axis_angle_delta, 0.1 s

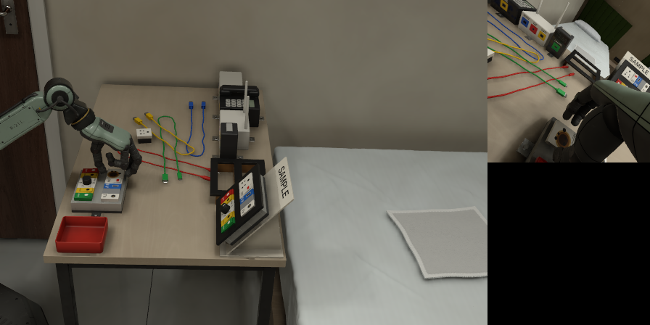R 382 360 62, 0 0 -100, 85 53 0, 50, tips 19 22 149, 30 91 150, 8 91 150, -14 48 80. Base. Camera 1308 -698 1013, -38 74 -55, 87 49 6

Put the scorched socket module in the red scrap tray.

position: 0.0 0.0 -0.8; rotation: 0.82 -0.56 -0.14 0.1; gripper: 5.0; thumb: 0.0 0.0 0.0; index: 0.0 0.0 0.0; middle: 0.0 0.0 0.0; ring: 0.0 0.0 0.0
